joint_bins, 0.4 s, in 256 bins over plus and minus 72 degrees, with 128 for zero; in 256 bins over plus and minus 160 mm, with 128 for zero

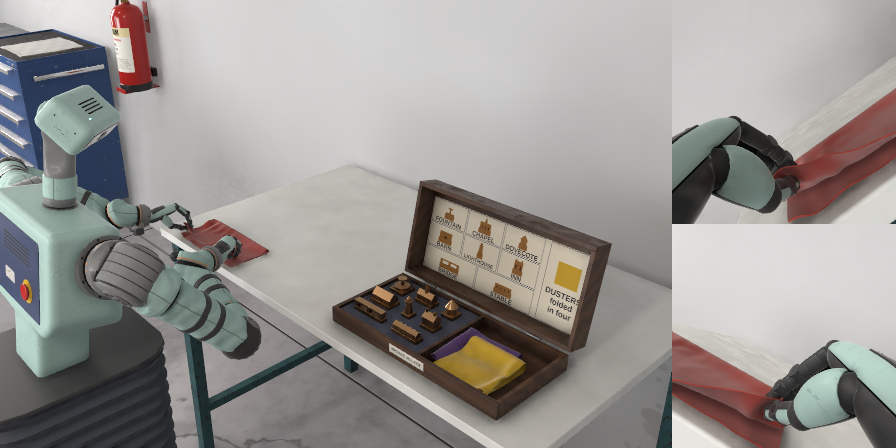R joints 50 16 -63 104 -6 -77 113, 510 108 29, 54 44 -72, 80 1 61, 0, tips 12 34 105, 18 45 106, 3 42 105. L joints 18 88 -40 120 -30 -34 140, 509 336 28, 58 -26 -77, -80 1 -60, 0, tips 12 -38 101, 18 -49 105, 4 -47 105. Torso joints 202. Base. Camera -414 -1411 953, 58 69 -43, 76 -66 -3

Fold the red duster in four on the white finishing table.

127 128 128 130 129 127 127 30 128 123 128 128 132 127 128 133 128 127 129 129 129 128 127 129 67 128 132 128 128 123 128 128 124 128 128 128 128 128
